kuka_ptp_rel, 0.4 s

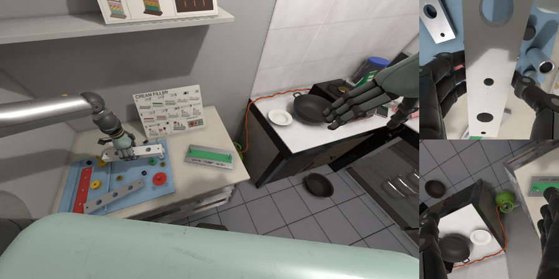R joints 170 46 -146 116 -83 46 47, 410 -341 1361, 0 0 -100, 0 100 0, 126, tips 0 -75 145, 23 74 147, 0 74 147, -23 74 147. L joints 97 69 -118 100 -67 -1 -44, 468 440 991, 0 -1 -100, 96 27 0, 48, tips 0 33 144, 23 -32 146, 0 -33 146, -23 -33 146. Torso joints 890. Base. Camera 129 9 1608, 60 6 -80, 10 -99 0

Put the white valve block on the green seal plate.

R: PTP_REL {A1 0.11, A2 -0.13, A3 -0.01, A4 -0.18, A5 -0.16, A6 0.19, A7 -0.22}
L: PTP_REL {A1 -2.26, A2 -11.09, A3 1.64, A4 1.53, A5 1.33, A6 -0.35, A7 7.60}
L: GRIP(33.3)
SET_torso({t1 -1.5})
